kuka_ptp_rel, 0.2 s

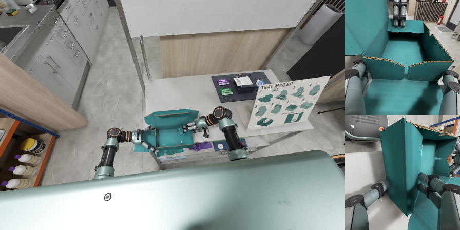R joints -5 9 97 49 -90 -87, 394 -141 41, 1 63 -77, 1 77 63, 53, tips 0 -33 145, 12 37 146, -12 36 146. L joints -2 5 76 72 -85 -16, 381 56 30, -1 -92 -39, -100 1 -1, 126, tips 0 82 142, 12 -67 149, -12 -66 148. Torso joints 830. Base. Head -7 60. Camera 117 -8 754, 49 -6 -87, -12 -99 0

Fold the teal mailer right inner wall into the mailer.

R: PTP_REL {A1 0.06, A2 -0.73, A3 0.28, A4 -2.37, A5 -0.46, A6 0.19}
R: GRIP(49.9)
R: SET_thumb({thumb_x 0.0, thumb_y 1.2, thumb_z -0.1})
R: SET_middle({middle_x 0.0, middle_y 1.7, middle_z 0.0})
L: GRIP(115.8)
